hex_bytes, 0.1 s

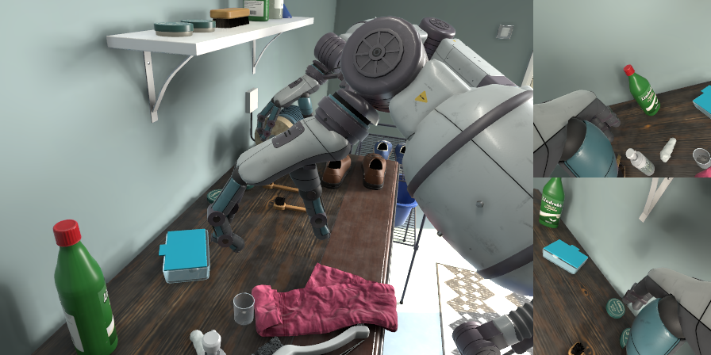R 73 366 990, 0 100 0, -99 0 -13, 119, tips 21 -14 152, 30 130 154, 6 130 155. L 14 292 409, 0 100 0, 99 0 13, 110, tips 22 14 152, 27 -130 153, 6 -105 151. Camera 597, 1 46 89, 100 -3 0

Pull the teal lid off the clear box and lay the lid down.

8008008008008008000008008008008008008008008008008008008008008008004BB80080080080080080080A82378D
